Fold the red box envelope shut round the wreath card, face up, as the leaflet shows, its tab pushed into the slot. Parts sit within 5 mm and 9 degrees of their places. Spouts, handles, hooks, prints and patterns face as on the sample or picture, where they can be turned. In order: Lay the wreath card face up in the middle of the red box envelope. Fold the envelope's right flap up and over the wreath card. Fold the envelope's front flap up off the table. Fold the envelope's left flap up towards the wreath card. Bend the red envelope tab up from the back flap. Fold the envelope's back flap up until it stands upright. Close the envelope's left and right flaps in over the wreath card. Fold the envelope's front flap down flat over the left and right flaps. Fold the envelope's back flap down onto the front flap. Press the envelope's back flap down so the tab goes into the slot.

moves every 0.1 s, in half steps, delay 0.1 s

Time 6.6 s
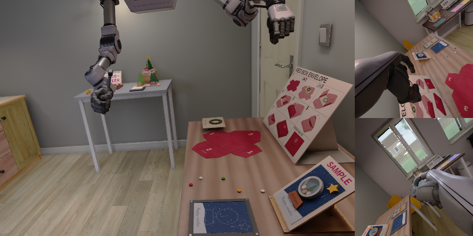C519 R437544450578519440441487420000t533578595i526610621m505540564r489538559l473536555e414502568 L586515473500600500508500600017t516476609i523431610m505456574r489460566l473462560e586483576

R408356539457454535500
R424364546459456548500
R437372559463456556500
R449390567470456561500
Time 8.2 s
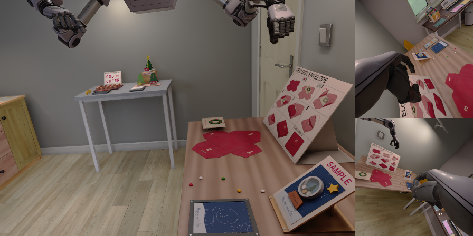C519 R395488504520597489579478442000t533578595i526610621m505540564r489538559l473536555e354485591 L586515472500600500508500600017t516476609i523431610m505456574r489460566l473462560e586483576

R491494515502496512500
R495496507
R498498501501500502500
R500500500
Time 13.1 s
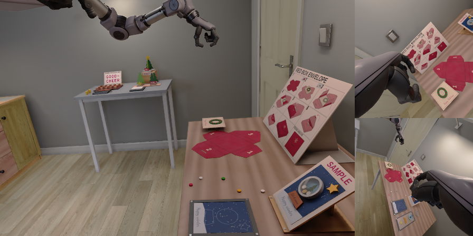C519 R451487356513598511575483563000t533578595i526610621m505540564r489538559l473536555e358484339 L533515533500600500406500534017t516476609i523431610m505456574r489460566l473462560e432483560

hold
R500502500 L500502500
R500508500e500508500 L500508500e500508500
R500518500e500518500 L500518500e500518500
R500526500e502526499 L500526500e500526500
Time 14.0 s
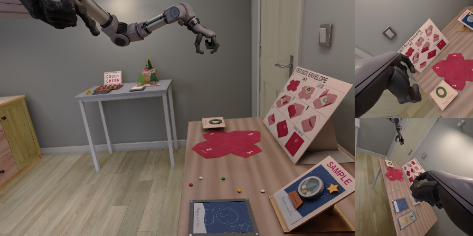C519 R451496356513598511575483563000t533578595i526610621m505540564r489538559l473536555e358491339 L533524533500600500406500534017t516476609i523431610m505456574r489460566l473462560e432490559

R500548500e498546504 L500550500e497544497
R500544500e498544501 L500546500e499544498
R500540500e502540499 L500540500e500540500
R500540500e500540500 L500540500e500540500
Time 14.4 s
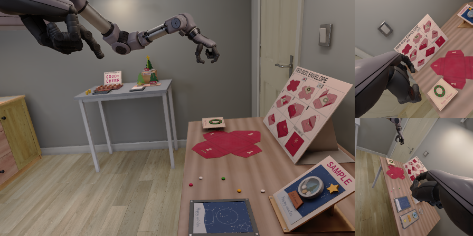C519 R451508356513598511575483563000t533578595i526610621m505540564r489538559l473536555e357503339 L533535533500600500406500534017t516476609i523431610m505456574r489460566l473462560e432502559

R500538500e502540499 L500538500e501538502
R500540500e502542499 L500540500e500540500
R500542500e500544500 L500542500e500542500
R500542500e500542500 L500542500e500542500
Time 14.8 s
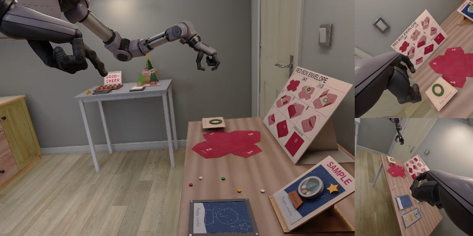C519 R451515356513599511575483563000t533578595i526610621m505540564r489538559l473536555e357510339 L533543533500600500406500534017t516476609i523431610m505456574r489460566l473462560e432509559

R500540500e502542499 L500540500e500542500
R500542500e500542500 L500542500e500542500
R500540500e500540500 L500540500e500540500
R500542500e500542500 L500542500e500542500
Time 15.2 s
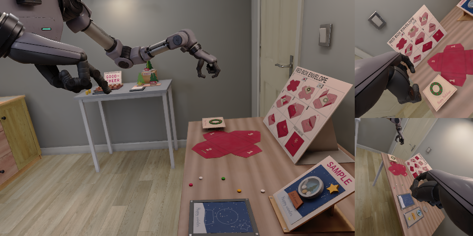C519 R451524356513598511575483563000t533578595i526610621m505540564r489538559l473536555e357518339 L533552533500600500406500534017t516476609i523431610m505456574r489460566l473462560e432518559

R500544500e500544500 L500542500e500542500
R500542500e500544500 L500542500e500542500
R500538500e502540499 L500540500e500540500
R500540500e500540500 L500542500e500540500
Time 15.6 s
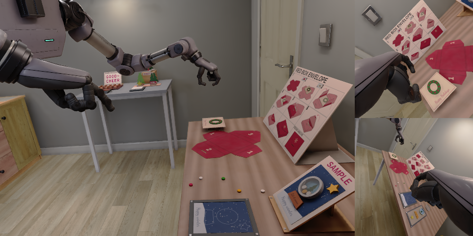C519 R451534356513598511575483563000t533578595i526610621m505540564r489538559l473536555e357530339 L533562533500600500406500534017t516476609i523431610m505456574r489460566l473462560e432529559

R500542500e500542500 L500542500e500542500
R500542500e500542500 L500542500e500542500
R500542500e500542500 L500542500e500542500
R500542500e500542500 L500542500e500542500
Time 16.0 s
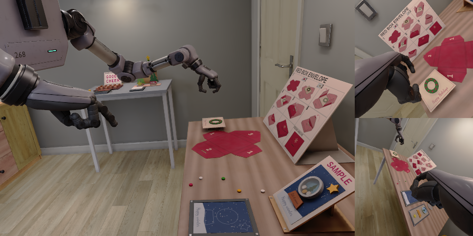C519 R451542356513598511575483563000t533578595i526610621m505540564r489538559l473536555e357536339 L533570533500600500406500534017t516476609i523431610m505456574r489460566l473462560e432536559

R500540500e500542500 L500540500e500542500
R500542500e500542500 L500540500e500542500
R500542500e500542500 L500542500e500542500
R500542500e500542500 L500542500e500542500
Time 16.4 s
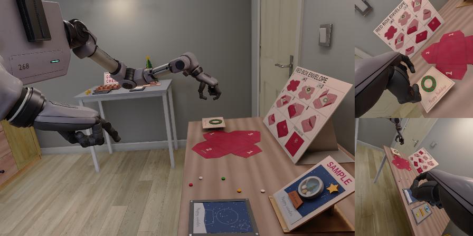C519 R451552356513598511575483563000t533578595i526610621m505540564r489538559l473536555e357548339 L533580533500600500406500534017t516476609i523431610m505456574r489460566l473462560e432547559

R500540500e500542500 L500542500e500542500
R500540500e500540500 L500540500e500540500
R500542500e500542500 L500540500e500540500
R500536500e502540499 L500536500e500538503
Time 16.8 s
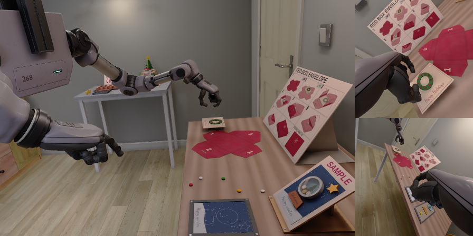C519 R451561356513598511575483563000t533578595i526610621m505540564r489538559l473536555e357556339 L533589533500600500406500534017t516476609i523431610m505456574r489460566l473462560e432556559

R500528500e503534495 L500528500e502536506
R500520500e503526495 L500520500e501526504
R500512500e500514497 L500512500e501514502
R500504500
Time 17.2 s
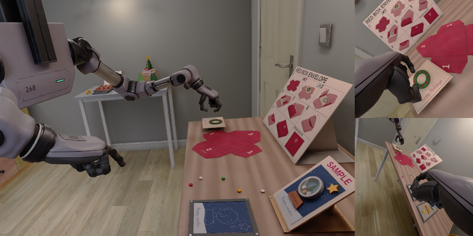C519 R451565356513598511575483563000t533578595i526610621m505540564r489538559l473536555e358562339 L533593533500600500406500534017t516476609i523431610m505456574r489460566l473462560e432561560

hold
hold
hold
L498514501
L498526501
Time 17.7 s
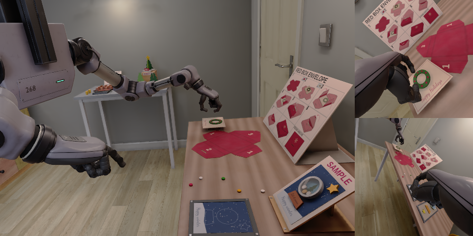C519 R451566356513598511575483563000t533578595i526610621m505540564r489538559l473536555e358562339 L533594534500600500406500534017t516476609i523431610m505456574r489460566l473462560e432562560

L497540503
L497546503
L497544503
L498534501500502500500
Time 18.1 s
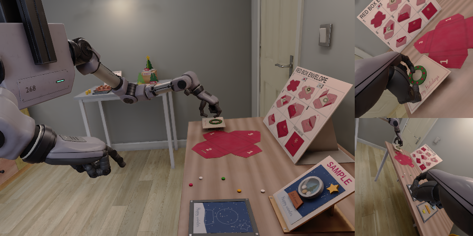C519 R451566356513598511575483563000t533578595i526610621m505540564r489538559l473536555e358562339 L532603534500600500406500534017t516476609i523431610m505456574r489460566l473462560e430565557

L500518500
hold
L501500502
hold
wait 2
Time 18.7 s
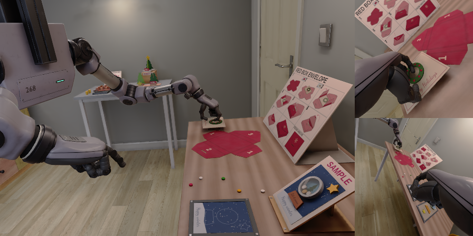C519 R451566356513598511575483563000t533578595i526610621m505540564r489538559l473536555e358562339 L532605534500600500406500534017t516476609i523431610m505456574r489460566l473462560e430566556

L500502500
L500504500
L500506500
L500506500
L500506500
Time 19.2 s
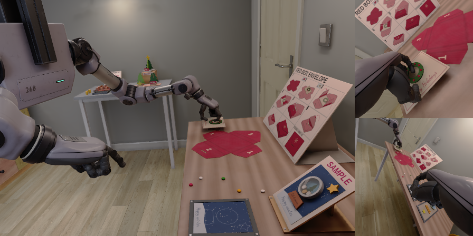C519 R451566356513598511575483563000t533578595i526610621m505540564r489538559l473536555e358562339 L532606534500600500406500534017t516476609i523431610m505456574r489460566l473462560e430566556

L500506500
L500506500
L500506500
L500500500
hold
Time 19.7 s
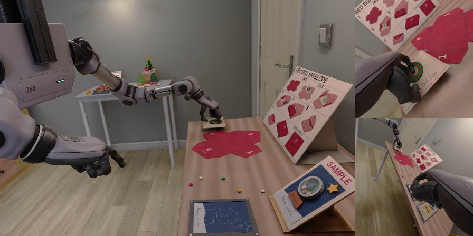C519 R451566356513598511575483563000t533578595i526610621m505540564r489538559l473536555e358562339 L532607534500600500406500534017t516476608i523431609m505456574r489460566l473462560e430566556

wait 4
Lt500496500i500503500
Lt500495500i500505500
hold
L499502498i500505500
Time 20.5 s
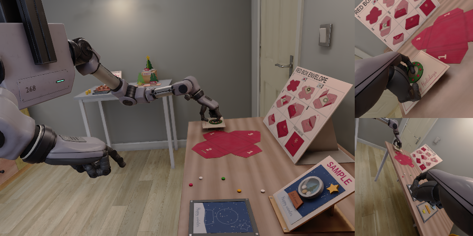C519 R451566356513598511575483563000t533578595i526610621m505540564r489538559l473536555e358562339 L532607534500600500406500534012t516472609i523434610m505456574r489460566l473462560e430566556

Li500505500
L500502500t500499500i500505500
L498504501t500498500i500505500
Lt500497500i500505500
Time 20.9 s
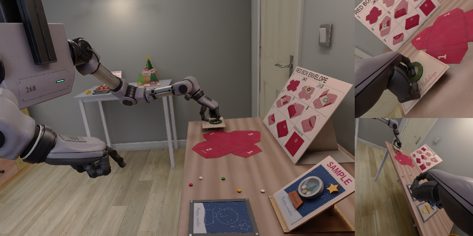C519 R451566356513598511575483563000t533578595i526610621m505540564r489538559l473536555e358562339 L532607534500600500406500534006t516470608i522441609m505456574r489460566l473462560e430566556

L498502501t500496500i500505500
Li500500501
Lt500496500i500499500
Li500498500
Lt500500499i500503499m500500499l500500499
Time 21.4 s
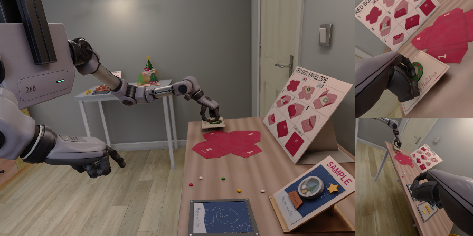C519 R451566356513598511575483563000t533578595i526610621m505540564r489538559l473536555e358562339 L532607534500600500406500534001t516466608i522443609m505456574r489460566l473462560e430566556

Lt500499499i500506498m500500497r500500497l500500497
L500500500
L500500500t500497499m500500497r500500497
Lt501496499m500500497r500500497l500500498
L499502498m500500497r500500497l500500498
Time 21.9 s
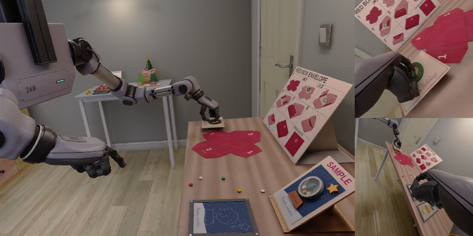C519 R451566356513598511575483563000t533578595i526610621m505540564r489538559l473536555e358562339 L532607534500600500406500534001t516467608i522446609m505456571r489460563l473462557e430566556

Lm500500497l500500498
Lm500500497r500499498l500499498
hold
Lt501495498i500504498m500500497r500499498l500499498
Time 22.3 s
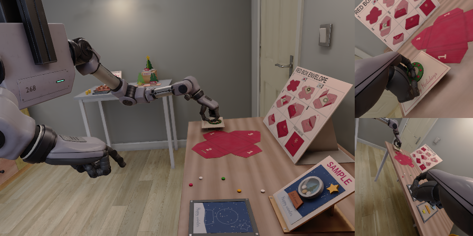C519 R451566356513598511575483563000t533578595i526610621m505540564r489538559l473536555e358562339 L532607534500600500406500534001t516467608i522445609m505456566r488459559l473461554e430566556

L500502500
Lm500499498r500499498l500499498
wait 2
L500496500m500499498r500499498l500499499
L500492500
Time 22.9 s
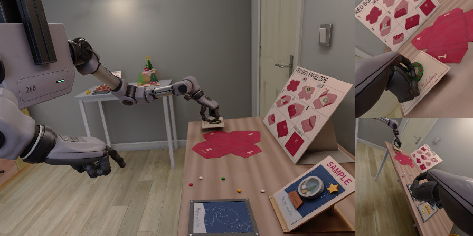C519 R451566356513598511575483563000t533578595i526610621m505540564r489538559l473536555e358562339 L532607534500600500406500534001t516466608i522445609m505455564r488458557l472460552e430566556

L500486500
L500480500
L500476500
L500472497
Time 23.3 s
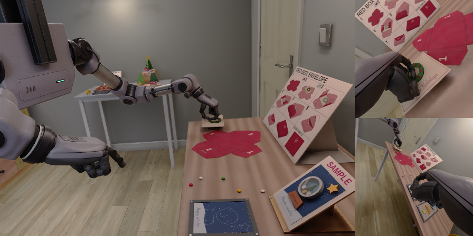C519 R451566356513598511575483563000t533578595i526610621m505540564r489538559l473536555e358562339 L532603534500600500406500534001t516466608i522445609m505455562r488457555l472460551e430564557

L503468487500496500500
L507472474500490500500
L510486448500482500500
L512500429500476500500
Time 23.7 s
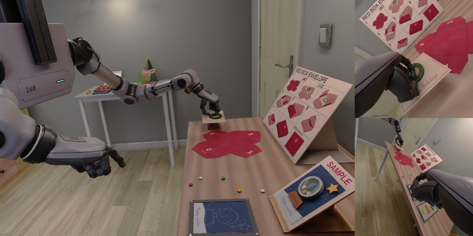C519 R451566356513598511575483563000t533578595i526610621m505540564r489538559l473536555e358562339 L533597530500600500404500530001t516466608i522445609m505455562r488457555l472460551e432565556

L513506417500472500500
L515506413500472500500
L516508412500470500500
L516508412500470500500
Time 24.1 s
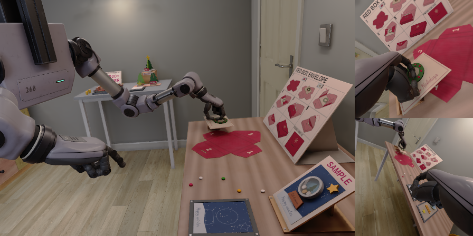C519 R451566356513599511576483563000t533578595i526610621m505540564r489538559l473536555e358562339 L537599511500600499400500507001t516466608i522445609m505455562r488457555l472460551e437577527

L515508413501472502500
L515506413503470500500i500505497
L516506418502472499500
L514506422502474499500
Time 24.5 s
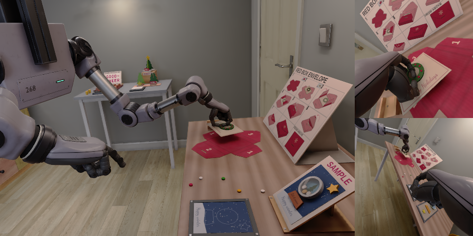C519 R451566356513599511575483563000t533578595i526610621m505540564r489538559l473536555e358562339 L539600495500600500401500488001t516466608i522445609m505455562r488457555l472460551e439578508

L510506443500480500500
L507502464500488500500
L505500483502494499500
hold
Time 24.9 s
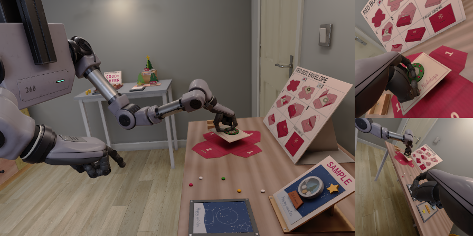C519 R451566356513599511575483563000t533578595i526610621m505540564r489538559l473536555e358562339 L542601483500600500403500475001t516466608i522445609m505455562r488457555l472460551e441575493

hold
hold
hold
L500514500
L500526500500498500500
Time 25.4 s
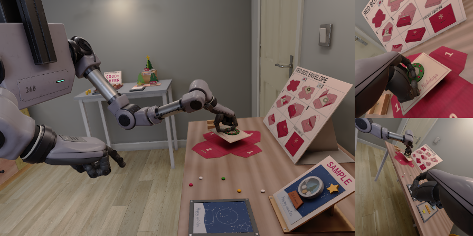C519 R451566356513598511575483563000t533578595i526610621m505540564r489538559l473536555e358562339 L542601483500600500403500475001t516466608i522445609m505455562r488457555l472460551e441575492

L497534500
L499534498500498500500
L500530500
L500524500
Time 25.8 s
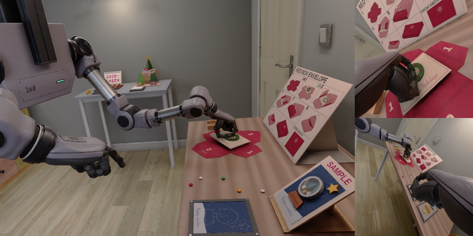C519 R451566356513598511575483563000t533578595i526610621m505540564r489538559l473536555e358562339 L542608483500600500404500474001t516466608i522445609m505455562r488457555l472460551e440576492

L500514500
L500506500
hold
hold
hold
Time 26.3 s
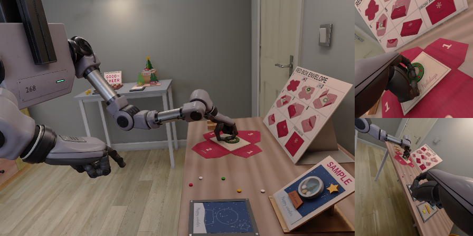C519 R451566356513598511575483563000t533578595i526610621m505540564r489538559l473536555e358562339 L542611483500600500404500474001t516466608i522445609m505455562r488457555l472460551e439576492

L500500500
L500504500
L500506500
L500506500
L500504500
L500500500
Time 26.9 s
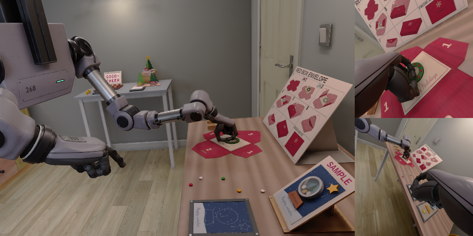C519 R451566356513598511575483563000t533578595i526610621m505540564r489538559l473536555e358562339 L542611483500600500404500474001t516466608i522445609m505455562r488457555l472460551e439576492

hold
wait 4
R507506505 Lt501495499i500505498
R514514511498498501500 Lt501498499i500502499
R527526524497496503500 Lt500501500i500499500
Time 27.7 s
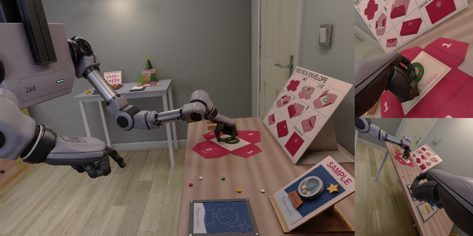C519 R451566356513598511575483563000t533578595i526610621m505540564r489538559l473536555e358563339 L542611483500600500404500474001t516466608i522445609m505455562r488457555l472460551e439576492

R538538531497494503500
R548546541495492504500
R555552546494492505500 Lt500502500i500498500m500500501r500500501
R558554549494492505500 L501496502t500504500i501493500m500501505r500502504l500502504
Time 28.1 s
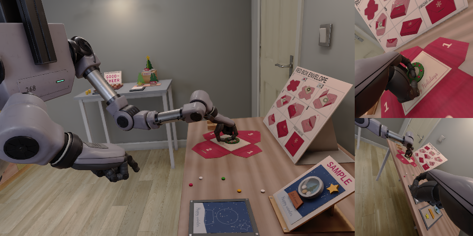C519 R459574362511599510573486567000t533578595i526610621m505540564r489538559l473536555e374575356 L542611483500600500404500474002t516467608i522445609m505455562r488457555l472460551e439576492

R556554550494492505500 L500490500t500508501i501490500m500501506r500501505l500501504
R549548545494492505500 L499482498t500506500m500500506r500501505l500501504
R542542538495494504500 L499474498t500503500m500500506r500501506l500501504
R531530526497496503500 L497458497500504500500m500501505r500501505l500501504
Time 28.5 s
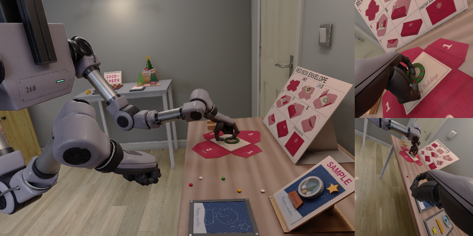C519 R470585372506600507569491571000t533578595i526610621m505540564r489538559l473536555e391580380 L541609483500600501404500474013t516473608i522436609m505456568r488458560l473461555e439576492

R520520515497496503500 L495450494500510500500t500499500m500501504r500501504
R508508507 L491464486499518498500
R503502503 L486484483499526498500
L482494481502532499500m500500501l500501501
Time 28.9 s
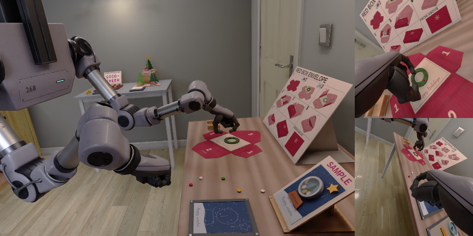C519 R475590376504600505567493574000t533578595i526610621m505540564r489538559l473536555e396579387 L541601482501600500402501481013t516473608i523434609m505456573r489460565l473462559e439576492

L481492480502536499500
L481492477499538498500
L482492478499538498500
L481492477499538498500
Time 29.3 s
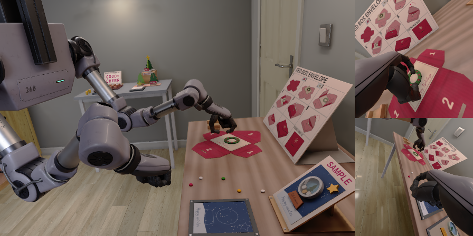C519 R475590376504600505567493574000t533578595i526610621m505540564r489538559l473536555e396579387 L536599477503600500401503510013t516473608i523434609m505456574r489460566l473463560e436578493

L482492478500536497500
L481492477500536497500
L482492478500538500500
L482492478500538500500
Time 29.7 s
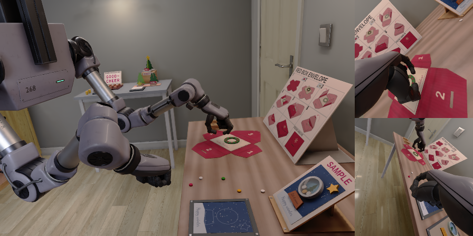C519 R475590376504600505567493574000t533578595i526610621m505540564r489538559l473536555e396579387 L533597472504600500406504533013t516473608i523434609m505456574r489460566l473463560e435579495

L482490478499538498500
L480492478499536498500
L480492478499536498500
L481492477499538498500
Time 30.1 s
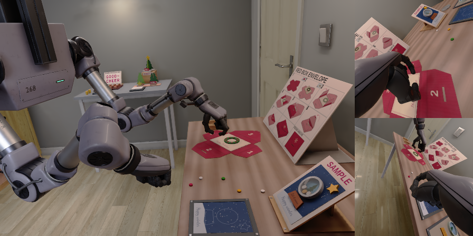C519 R475590376504600505567493574000t533578595i526610621m505540564r489538559l473536555e396579387 L529596468505600499418505558013t516473608i523434609m505456574r489460566l473463560e435579496

L481492477499538498500
L482492478500536500500
L482492478502538499500
L484492477499536498500
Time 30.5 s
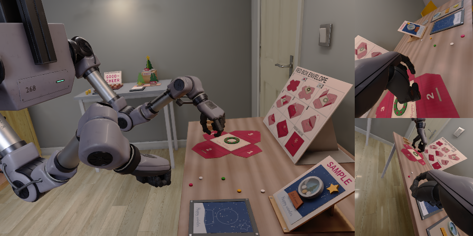C519 R475590376504600505567493574000t533578595i526610621m505540564r489538559l473536555e396579387 L525594463506600497437506578013t516473608i523434609m505456574r489460566l473463560e436579498

L481492477499536498500
L480492478499538498500
L482492478499538498500
L484490477500538500500
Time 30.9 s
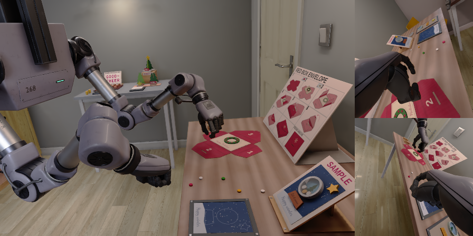C519 R475590376504600505567493574000t533578595i526610621m505540564r489538559l473536555e396579387 L521592458507600495461507592013t516473608i523434609m505456574r489460566l473463560e439577497

L482490478502536499500
L482492478499534498500
L485494481499528498500
L490496488500520500500
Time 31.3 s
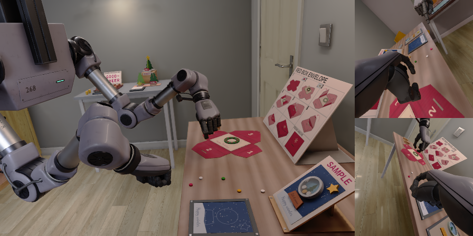C519 R475590376504600505567493574000t533578595i526610621m505540564r489538559l473536555e396579387 L517590453507600494487507599013t516473608i523434609m505456574r489460566l473463560e442575495

L494496492500514500500
hold
L499500498
hold
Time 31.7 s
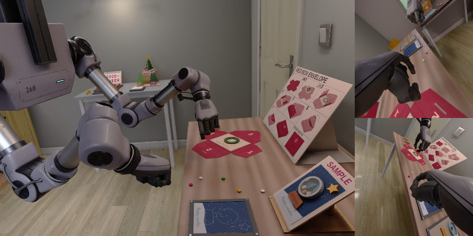C519 R475590376504600505567493574000t533578595i526610621m505540564r489538559l473536555e396579387 L516590451506600493498507600013t516473608i523434609m505456574r489460566l473463560e443574494

hold
Li500499501
Lt513493503i501490505m500500505r500500502
Lt534478501i503468509m500489532r500501516l500500506
Lt546459490i505444501m500446551r499475548l499493527
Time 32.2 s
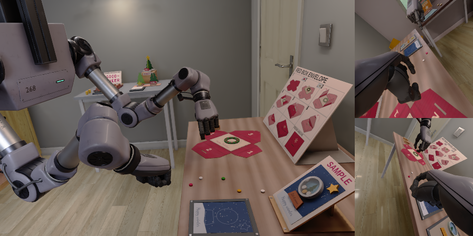C519 R475590376504600505567493574000t533578595i526610621m505540564r489538559l473536555e396579387 L516590451506600493498507600012t522470610i523429613m505457577r489460567l473463560e443574494

Lt537445474i506440487m500402530r494424547l492457544
Lt508442465i504458482m500402495r492402519l484422524
Lt493461474r492418484l484423497
Li501494495m500489492r497469485l491461488
